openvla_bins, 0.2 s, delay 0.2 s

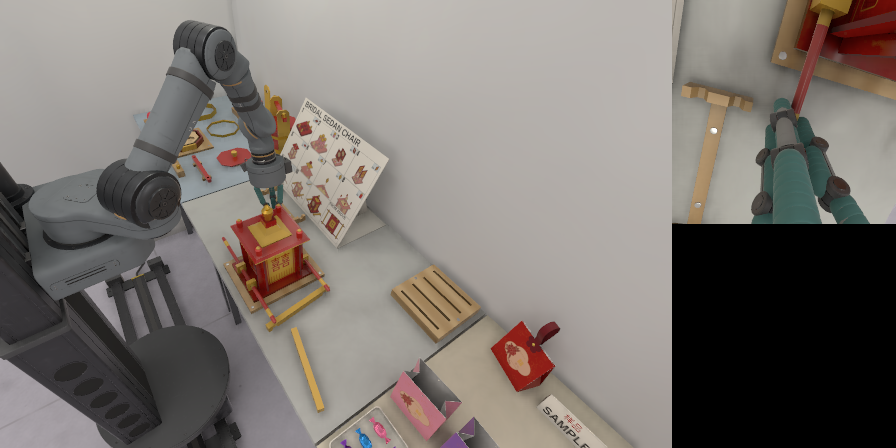R -180 -10 1026, 6 82 58, 9 57 -82, 16. Base. Camera 1505, 5 -72 -70

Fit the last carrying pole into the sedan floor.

128 129 128 128 128 128 25 128 128 128
